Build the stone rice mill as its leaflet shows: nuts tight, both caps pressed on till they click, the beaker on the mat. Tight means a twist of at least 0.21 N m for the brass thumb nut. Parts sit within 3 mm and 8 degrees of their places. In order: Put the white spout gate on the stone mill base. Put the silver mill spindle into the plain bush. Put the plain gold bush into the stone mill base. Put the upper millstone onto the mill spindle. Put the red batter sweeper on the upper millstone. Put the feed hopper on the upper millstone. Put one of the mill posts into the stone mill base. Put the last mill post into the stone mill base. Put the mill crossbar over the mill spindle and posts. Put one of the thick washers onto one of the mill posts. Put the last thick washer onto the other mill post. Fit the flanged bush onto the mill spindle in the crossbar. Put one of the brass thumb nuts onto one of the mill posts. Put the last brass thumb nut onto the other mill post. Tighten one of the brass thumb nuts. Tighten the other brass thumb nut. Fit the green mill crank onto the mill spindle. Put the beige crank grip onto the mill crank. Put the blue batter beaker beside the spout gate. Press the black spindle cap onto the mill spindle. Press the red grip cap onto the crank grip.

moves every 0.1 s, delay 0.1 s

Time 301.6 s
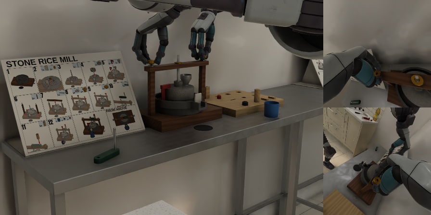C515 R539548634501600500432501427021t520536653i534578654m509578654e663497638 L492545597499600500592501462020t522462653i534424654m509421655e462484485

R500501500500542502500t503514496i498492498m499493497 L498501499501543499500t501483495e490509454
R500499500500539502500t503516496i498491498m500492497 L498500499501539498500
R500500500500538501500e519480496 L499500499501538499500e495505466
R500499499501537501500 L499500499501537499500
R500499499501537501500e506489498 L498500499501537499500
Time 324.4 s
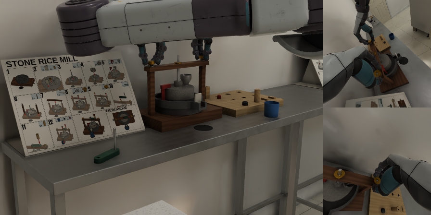C515 R539548634502600502455499589026t521535653i534581654m509581655e664485637 L491546596499600500432499426026t521465653i534419655m509418655e459511470

R500500501499459502500m500501500 L500500500502458499500e497489476
R500499501499460502500 L500500500502460500500e498483485
R501498501499460502500 L501499500502461501500t500501500
R501499501499461502500i500501500 L502499499502461501500
R500500502498462501500t500499500e506507499 L502499500501462501500e500495509
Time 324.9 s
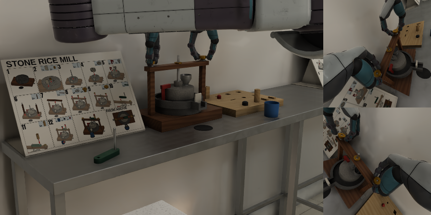C515 R540548633501600502407500538029t521534653i534582654m509583655e679489636 L491546596499600501497501400029t521467653i534417655m509417655e457505460

R499500502498463501500 L501500501501463501500
R498499503499463501500e493518502 L501500502500463501500
R499500502499461501500e482537504 L502500501500461501500
R499500502499459500500e473548504 L502499502500459501500e506495538
R500502501499456499500e462553502 L502501502500456501500
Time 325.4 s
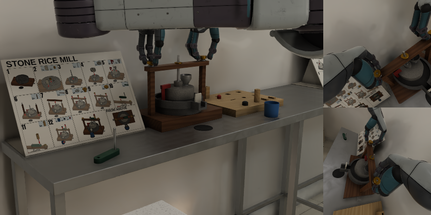C515 R539547634499600501403500474030t521533653i534583654m509583655e677497637 L492545596499600501558501419030t521467653i534417655m509417655e458503469

R499499502499451499500 L501498503500451501500
R499501501499448499500 L501500502499448501500e516499558
R498499501499455500500 L501500501498456501500e516488551
R498500499499467499500 L501499501498468502500e512478536
R500499499500483499500 L501498500499483502500
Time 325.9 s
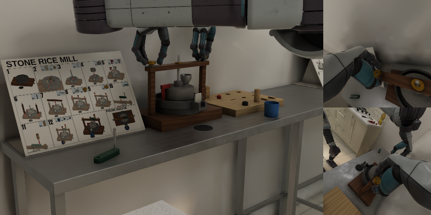C515 R539548635499600499451499413030t521533653i534583654m509583655e656512637 L492546597500600501599500485030t521467653i534417655m509417655e463502491

hold
R501499500501499499500
L500500500499500500500
hold
hold
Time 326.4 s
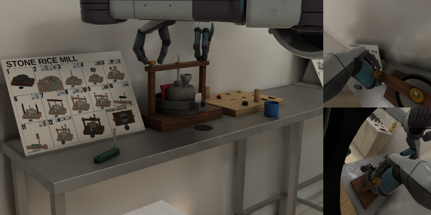C515 R539547634500600500465500406030t521533653i534583654m509583655e651511637 L492546597498600500600502500030t521467653i534417655m509417655e465498496

Rt501503500i500498500m500496499 Lt500497501i500504500m500504500e500494500
Rt501505500i500496500m500494499 Lt500496501i500505500m500505500e500490499
Rm500495500 Lt500496500i500505500m500505500
Rt500504500i500496500m500496500 L500500500t500494500i500506500m500506500
Rt500499500i500496500m500501500 Lt500496499i500502499m500502499
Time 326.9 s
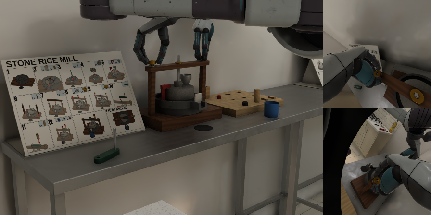C515 R539547635500600500465500406024t521536653i534580654m509579654e651511637 L492545597498600500600502500024t521465654i534421655m509421655e465495496

Ri500496500 Lt501489497i499504498m500504497
Rt500507499i499499500m500497499 Lt502482494i498506497m500507496
Rt501514497i499497499m500493498 Lt502481495i498508498m500508497
R500500500t501512497i499498499m500494498 Lt502483495
Rt501511497i499496499m499494498 Li499509498
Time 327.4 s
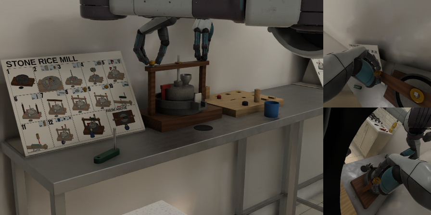C515 R539548635500600500465500406021t521537653i534578655m509579655e651511637 L492546597499600500600501500020t522462653i534421654m509422654e465495496

Rt501511497m499493498 Le500495500
Ri499495498 L499500500e500489499
Le500488499
Le500490499
R500500499500510500500 L500500500500509500500e497485490
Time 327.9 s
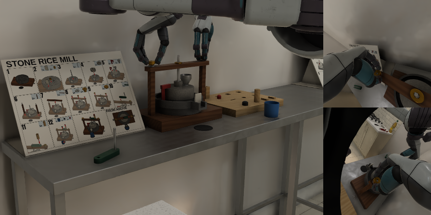C515 R539548634500600500465500406020t521537653i533578654m509579655e651511637 L492546597498600500600502500019t522461653i534422655m509422654e465492496

R500501500500528500500 L500501500500527500500
R501501500500543500500t501512497m500493497 L500501499500543499500
R501501499500551500500t501514496i499495499m500492497e553489500 L499501497500551499500t499485495i498509497
R500500499500552501500t502517495i499494498m500491496e554468499 L498501497501552499500
R500500500500548501500e545463498 L498501498501548499500
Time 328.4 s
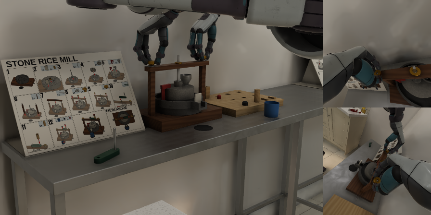C515 R539548634501600500419501442020t521538653i533578654m509579654e665510638 L492546597498600499583501445019t523461653i534422655m509422654e461489482

R501501500500543502500t502516495 L498501499501543499500
R501501500500540502500 L499501500501541499500
R500501500501540502500e515486498 L499501500501540498500e497506470
R500501500501539501500 L498501500501539498500
R500501499501539501500 L497501500501538498500
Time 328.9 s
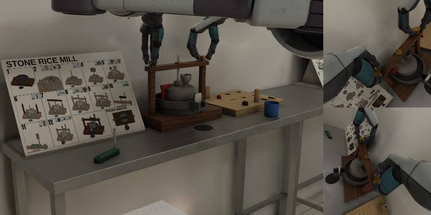C515 R539548634500600500401500511020t521538653i534578654m509579654e680498637 L492546596498600500525501403019t522462653i534422654m509423654e458492463

R500501500500538500500 L498501500501538499500
R500501501500538500500e483494502 L499501501500538499500e500508501
R499501501501538500500 L499501501500539499500
R499501501501540499500 L499501501500540499500e501527516
R499501501501542499500e463494503 L499501501500542499500e503544526
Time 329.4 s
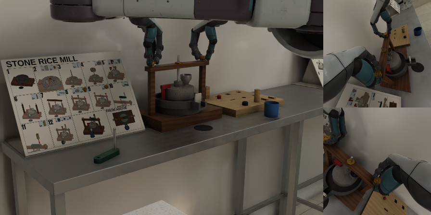C515 R539548634499600500427499569020t521538653i534578654m509579654e675495637 L491546596498600502461501408019t522462653i534422654m509423654e457495461

R499501500501545499500 L499502501499545499500e508553539
R499501500501551499500 L498502501498552500500t498484496e513545552
R499501500501553499500e442494499 L499502501498554500500
R499501500501545498500e449487497 L500501501499545500500
R500500500501531498500e462478495 L500501501499531500500
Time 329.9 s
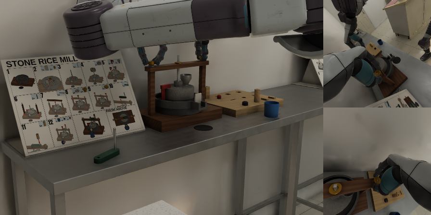C515 R539548634499600500501500600020t521538653i534577654m509579654e654493638 L491546596500600503406501467019t522462653i534422654m509423654e461515479

R500500499501516498500 L500501500498516500500
Rt502515496
Rt501510498i499497500m499493498
hold
Rt501510498m500494498 Lt499486496i499507498m500507497
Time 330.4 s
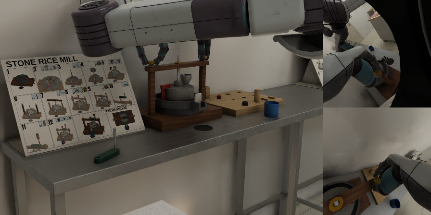C515 R539548634501600501521499598020t521538653i533578654m509579654e644487637 L491546596500600501401500486019t521462653i534422654m509423654e464514488

R500500500t501505499i500498499m500497499e498495499 Lt499494498i500503499m500503499
Rt500500499i500500499m501500500e500490499 L499501500t500501500i500499500m500500501
R500500500500487500500m500501500e512481499 L499500500500487500500m500499500
R500500500500469500500t500500499i500501500 L499501499500469500500m500499500
R502499500500456500500t500499500i500501500m500501499 L500500498501455500500t500501500i500499500m500499499
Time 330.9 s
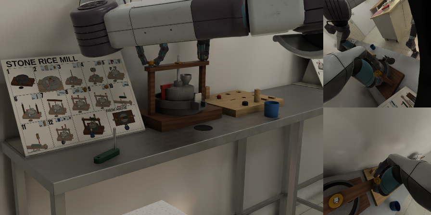C515 R539548634501600501510499600023t521536653i534578654m509580655e645483636 L490546597500600501403500475023t521464653i534421654m509421655e463514487

R503500500500451500500t500499500i500503500m500502499 L501500498501451500500i500498500m500498500e488494449
R502499502499451501500t500499500 L501499499502451500500t501503500i500496500m500497500e489485452
R501499502499454502500t500499500i500502500 L501499500502454500500t501503500i500497500m500497500
R501500501499457502500m500501500 L501499499502456500500t500502500i500499500
R501499500499459502500t500499500 L501498500502458500500e497488477
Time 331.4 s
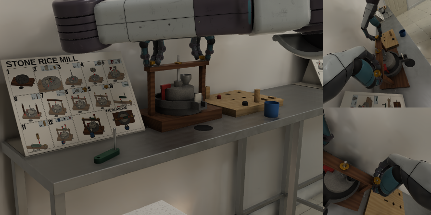C515 R539548634502600502436500576027t521534653i534582654m509582654e668485637 L491546596499600500451500413029t522467653i534417654m509417655e458510466

R501499501499460502500m500501501 L501499499502460500500i499500500e498483485
R500499501499461502500t500499501i500501501 L501499500502461500500i500499500
R500500501499462501500 L501499500502461500500
R500500502499462501500 L501499501501462500500e500495509
R499499503499463501500e498510501 L501499501501463501500
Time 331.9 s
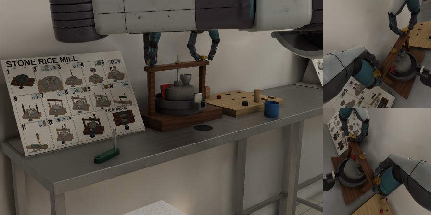C515 R540548633501600502403500526030t521533653i534583655m509583655e680489636 L491546596499600501510501401030t521467653i534417654m509417655e457505460

R499500502498463501500e493518502 L501500501500463501500
R499499501499461500500e482534504 L502499501500461501500
R500501501499459500500e474549504 L502499501500459501500
R500503502499455499500e463556502 L502501502499456501500
R499500503499449499500e449545500 L501498503499449501500
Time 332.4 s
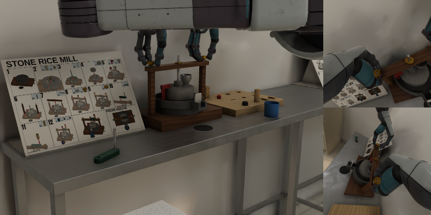C515 R540548634499600501411500454029t521533653i534583655m509583655e675501637 L492546596500600501574501433030t521467653i534417654m509417655e459504472

R499500501498447499500 L501499503499447502500e516498559
R498501500499455499500 L501500502499455502500e515490550
R498499499499469499500 L500499501499469502500e511480533
R499499498500484499500 L500497500499484502500
hold
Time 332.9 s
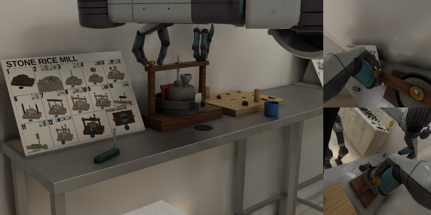C515 R539548635499600499463499407029t521533653i534583655m509583655e653513637 L492546597499600501600501498030t521467653i534417654m509417655e464500494

hold
hold
R500500501
hold
hold
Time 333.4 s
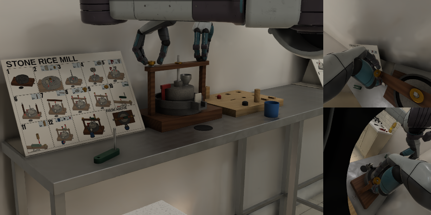C515 R539548635500600499465499406029t521533653i534583655m509583655e651513637 L492546597498600500600502500030t521467653i534417654m509417655e465498496

R501499499
hold
hold
hold
Rt500504500i500497500m500497500 Lt500497500i500502500m500503500e500494500
Rt500506500i500494500m500494500 Lt500495500i500504500m500505500e500490500
